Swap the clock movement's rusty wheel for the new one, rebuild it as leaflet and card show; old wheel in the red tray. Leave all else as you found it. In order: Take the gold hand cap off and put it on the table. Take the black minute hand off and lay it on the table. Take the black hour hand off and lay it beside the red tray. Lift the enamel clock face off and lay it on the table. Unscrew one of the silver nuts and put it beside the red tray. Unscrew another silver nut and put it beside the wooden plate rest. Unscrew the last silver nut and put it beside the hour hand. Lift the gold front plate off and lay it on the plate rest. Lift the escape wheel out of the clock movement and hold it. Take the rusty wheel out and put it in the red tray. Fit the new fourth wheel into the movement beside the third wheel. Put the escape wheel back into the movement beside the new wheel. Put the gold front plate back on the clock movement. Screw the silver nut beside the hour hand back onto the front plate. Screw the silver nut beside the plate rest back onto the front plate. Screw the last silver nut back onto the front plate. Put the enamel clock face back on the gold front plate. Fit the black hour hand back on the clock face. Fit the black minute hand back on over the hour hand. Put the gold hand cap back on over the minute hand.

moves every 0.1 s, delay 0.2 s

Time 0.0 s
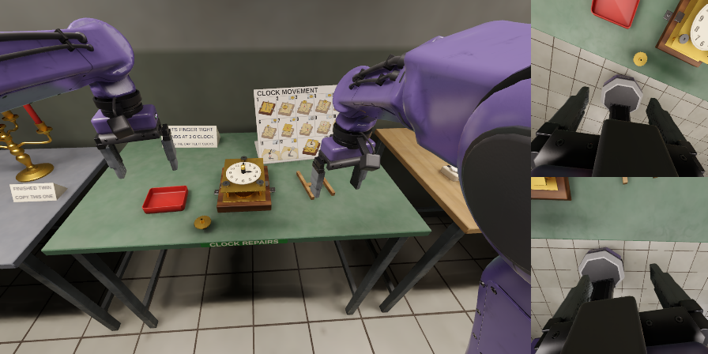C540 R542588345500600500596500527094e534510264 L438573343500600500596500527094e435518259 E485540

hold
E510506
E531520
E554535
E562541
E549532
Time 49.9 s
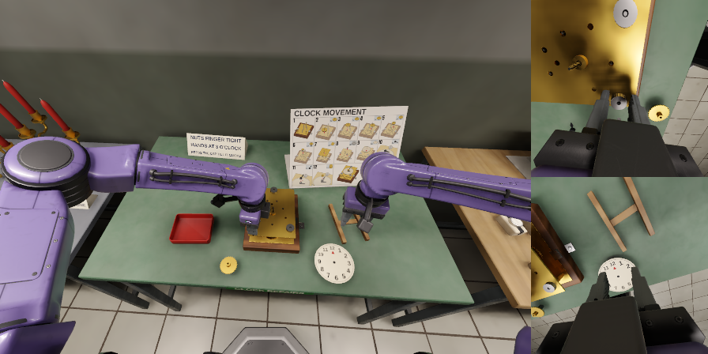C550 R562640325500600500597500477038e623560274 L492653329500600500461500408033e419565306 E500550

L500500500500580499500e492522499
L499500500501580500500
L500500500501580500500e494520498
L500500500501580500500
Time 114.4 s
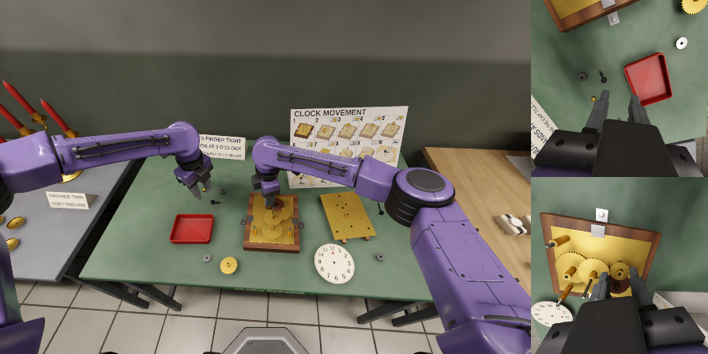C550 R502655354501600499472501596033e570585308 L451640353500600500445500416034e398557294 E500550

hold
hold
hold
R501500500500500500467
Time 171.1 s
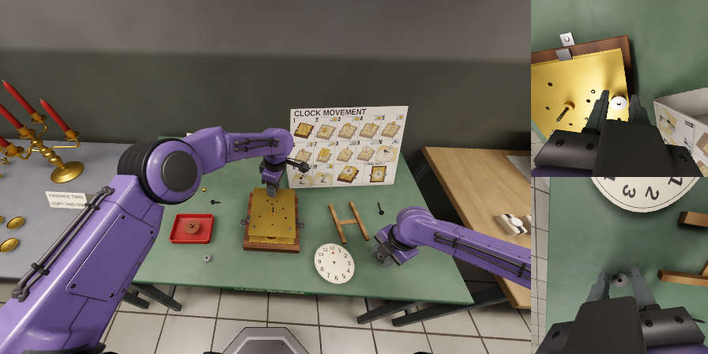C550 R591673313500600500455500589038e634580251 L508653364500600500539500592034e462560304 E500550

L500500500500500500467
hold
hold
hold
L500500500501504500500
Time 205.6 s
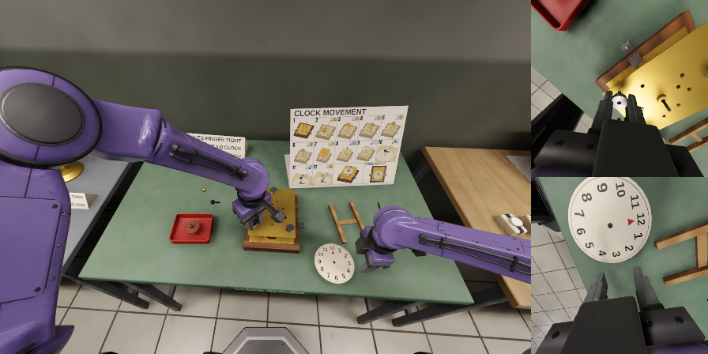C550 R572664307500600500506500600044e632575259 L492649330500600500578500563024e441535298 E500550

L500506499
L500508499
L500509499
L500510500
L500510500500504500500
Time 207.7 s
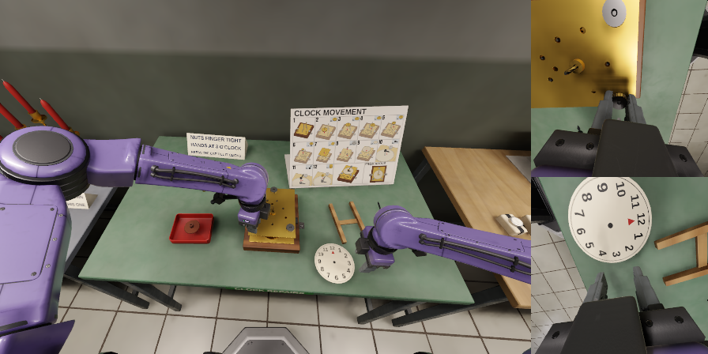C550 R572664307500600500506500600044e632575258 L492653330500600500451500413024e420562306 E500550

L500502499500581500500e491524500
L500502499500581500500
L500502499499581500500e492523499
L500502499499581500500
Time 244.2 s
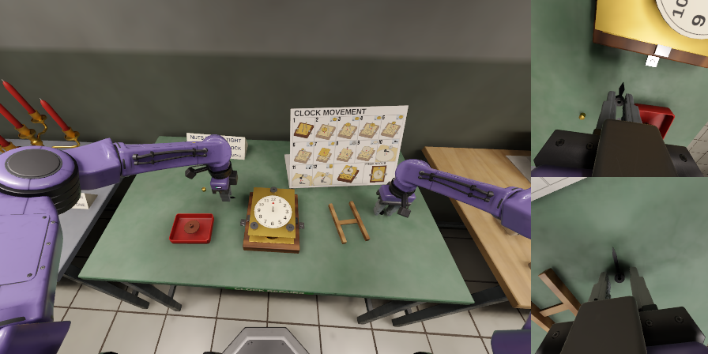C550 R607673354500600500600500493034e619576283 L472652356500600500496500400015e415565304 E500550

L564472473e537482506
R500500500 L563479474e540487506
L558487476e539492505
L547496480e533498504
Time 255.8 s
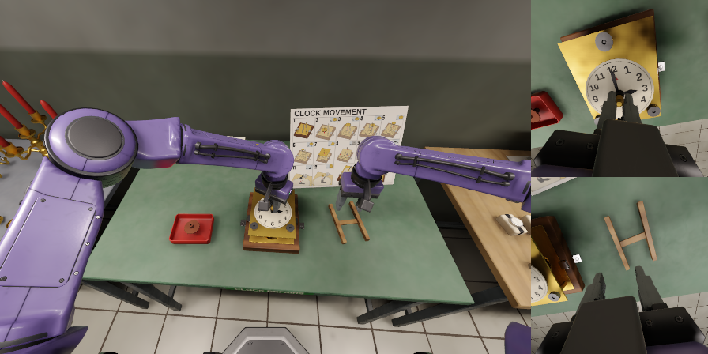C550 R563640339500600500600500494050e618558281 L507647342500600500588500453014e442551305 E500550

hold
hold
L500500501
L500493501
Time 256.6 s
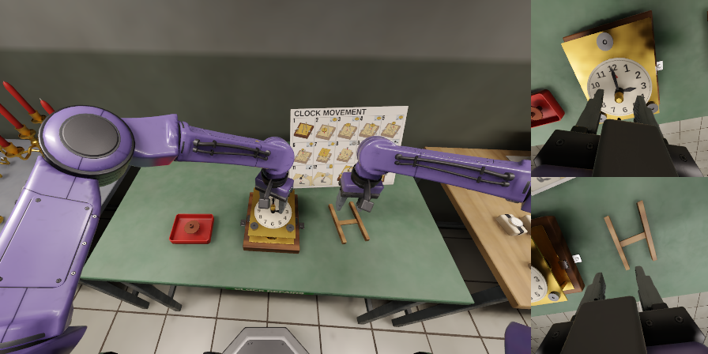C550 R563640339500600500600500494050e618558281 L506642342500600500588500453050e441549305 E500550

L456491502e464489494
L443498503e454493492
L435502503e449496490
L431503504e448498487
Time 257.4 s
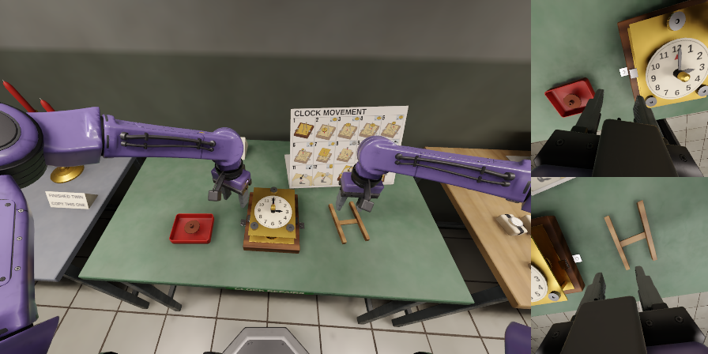C550 R563640339500600500600500494050e618558281 L473639344501600500588500453050e414545298 E500550

L446503502e465505482
L460502502
L473501501
L485501501
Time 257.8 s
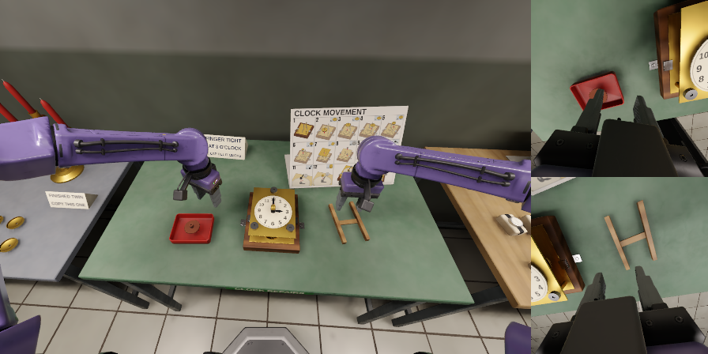C550 R563640339500600500600500494050e618558281 L455640345501600500588500453050e401547292 E500550

hold
L498500500
hold
hold
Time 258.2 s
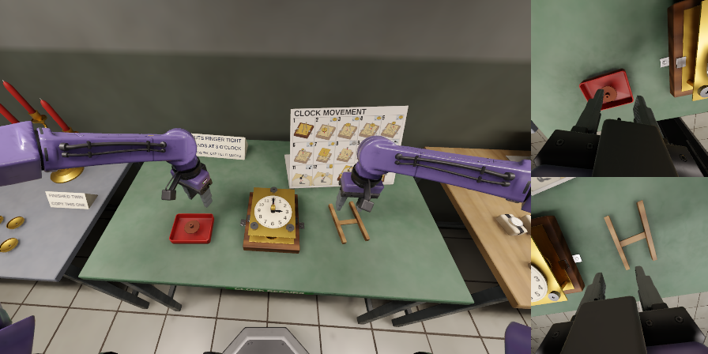C550 R563640339500600500600500494050e618558281 L451640345500600500588500453050e399547291 E500550

hold
hold
L500500500
hold
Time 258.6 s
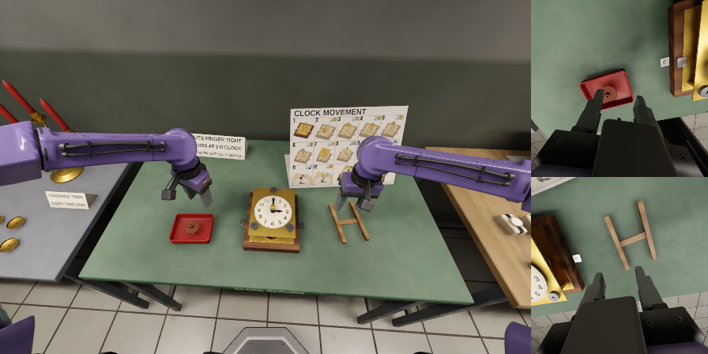C550 R563640339500600500600500494050e618558281 L451640345500600500588500453050e399547291 E500550

hold
hold
hold
hold
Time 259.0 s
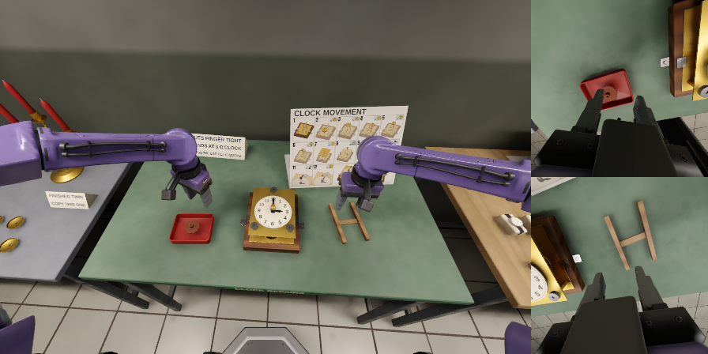C550 R563640339500600500600500494050e618558281 L451640345500600500588500453050e399547291 E500550

done
